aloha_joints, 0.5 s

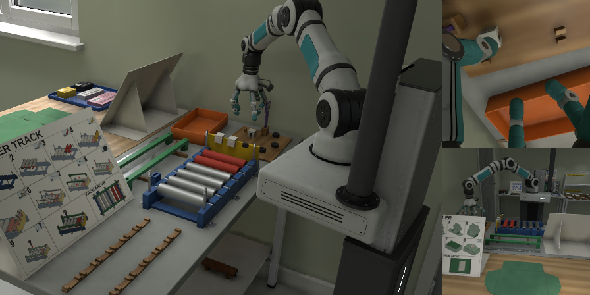R joints 39 55 65 0 60 -67, 593 -425 127, -1 0 -100, 88 48 0, 67, tips 0 -42 147, 113 -36 129, 24 34 147, -24 34 147, -113 -37 129. Torso joints 692. Base. Camera -289 1046 756, 51 -75 -42, -81 -58 7
[0.675, 0.964, 1.129, 0.000, 1.054, -1.173, 0.42, 0.000, -0.042, 0.147, 0.113, -0.036, 0.129, 0.024, 0.034, 0.147, -0.024, 0.034, 0.147, -0.113, -0.037, 0.129, 0.692, 0.000, 0.000, 0.000]

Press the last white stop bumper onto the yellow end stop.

[0.709, 1.156, 0.938, 0.003, 1.052, -0.950, 0.43, 0.000, -0.042, 0.147, 0.113, -0.036, 0.129, 0.024, 0.034, 0.147, -0.024, 0.034, 0.147, -0.112, -0.036, 0.129, 0.692, 0.000, 0.000, 0.000]
